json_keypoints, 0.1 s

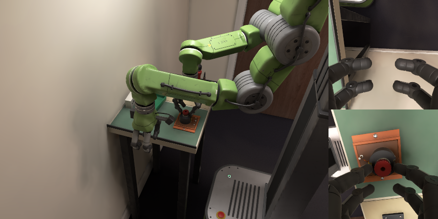R 371 59 60, 0 0 -100, 100 -9 0, 31, tips 18 -23 147, 18 23 147, -18 23 146, -18 -23 146. L 436 325 100, 0 0 -100, -4 100 0, 31, tips 18 23 131, 18 -23 131, -18 -22 130, -18 23 130. Base. Camera 168 885 761, 27 -72 -64, -94 -34 0
{"right": {"points": [371.2, 59.7, 179.5, 345.9, 61.7, 59.5, 396.5, 56.9, 59.5], "thumb": [18.4, -23.5, 146.9], "index": [18.4, 23.3, 146.5], "middle": [-18.4, 23.4, 146.3], "ring": [-18.4, -22.6, 146.1]}, "left": {"points": [435.4, 325.3, 220.0, 434.6, 350.7, 100.1, 436.4, 300.2, 100.0], "thumb": [18.4, 23.0, 131.2], "index": [18.4, -23.5, 130.8], "middle": [-18.4, -22.4, 130.2], "ring": [-18.4, 22.6, 130.2]}, "base": [0.0, 0.0, 0.000]}

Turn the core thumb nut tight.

{"right": {"points": [371.0, 59.8, 179.5, 349.0, 61.5, 59.5, 393.1, 57.1, 59.5], "thumb": [18.4, -17.5, 145.9], "index": [18.4, 18.3, 146.5], "middle": [-18.4, 19.4, 146.3], "ring": [-18.4, -18.6, 146.1]}, "left": {"points": [435.3, 325.2, 220.1, 434.5, 350.6, 100.1, 436.3, 300.2, 100.0], "index": [18.4, -24.1, 130.8], "middle": [-18.4, -22.3, 130.1], "ring": [-18.4, 22.4, 130.1]}, "base": [0.1, -0.1, 0.000]}
